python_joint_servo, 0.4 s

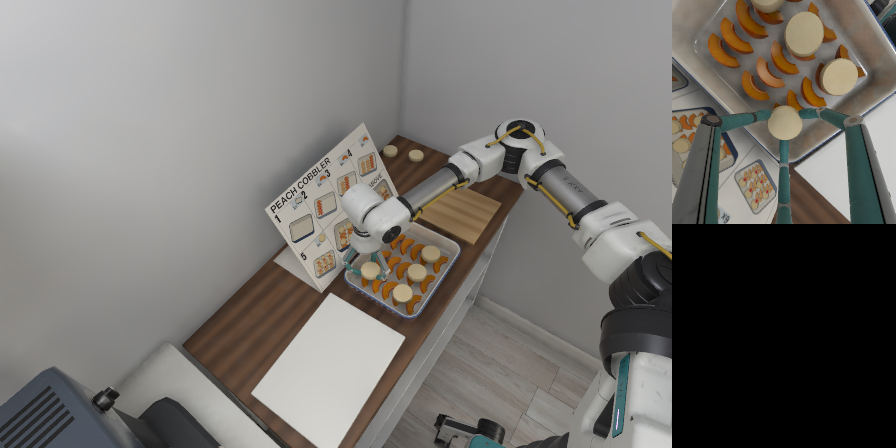R joints 95 47 -99 110 87 -88 -37, 567 -226 57, -1 -9 -100, -17 98 -9, 48, tips 0 -29 200, 26 16 199, -27 16 199. Torso joints 345. Base. Camera 301 315 989, 36 -53 -77, -87 -48 -7
arm.servo_j([1.661, 0.827, -1.728, 1.920, 1.524, -1.532, -0.645])
arm.gripper.move(0.048)
arm.move_thumb(0.000, -0.029, 0.200)
arm.move_index(0.026, 0.016, 0.199)
arm.move_middle(-0.027, 0.016, 0.199)
torso.move(0.345)
base.move(0.000, 0.000, 0.000)

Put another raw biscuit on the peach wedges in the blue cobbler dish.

arm.servo_j([1.654, 0.824, -1.759, 1.917, 1.506, -1.499, -0.642])
arm.gripper.move(0.033)
arm.move_thumb(0.000, -0.019, 0.198)
arm.move_index(0.012, 0.008, 0.195)
arm.move_middle(-0.013, 0.008, 0.196)
torso.move(0.344)
